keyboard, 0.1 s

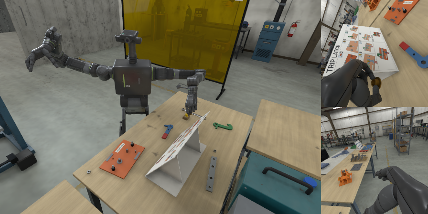R -598 351 858, 44 68 -59, -71 -13 -69, 96, tips 15 -12 123, 21 106 124, 4 106 125, -13 107 122, -28 104 102. L 244 666 931, 25 96 -10, 37 0 93, 7, tips 18 -31 107, 18 -61 108, 6 -45 63, -10 -43 56, -22 -41 51. Base. Camera 818, 3 56 83, 100 -6 0

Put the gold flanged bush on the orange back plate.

L> a20 f1 s9 e1 x7
